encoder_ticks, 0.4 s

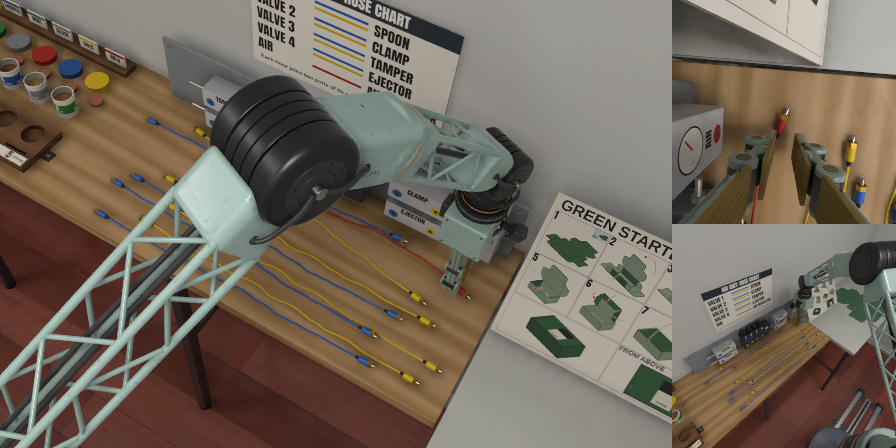R joints 29 48 83 0 49 69, 816 -443 899, 0 0 -100, -99 15 0, 22. Torso joints 86. Base. Camera 33 -484 2098, 54 20 -82, 42 -91 5
2383,2599,2987,2048,2603,2838,22,86,0,0,2048

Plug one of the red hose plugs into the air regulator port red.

2393,2599,2971,2048,2618,2895,22,86,0,0,2048
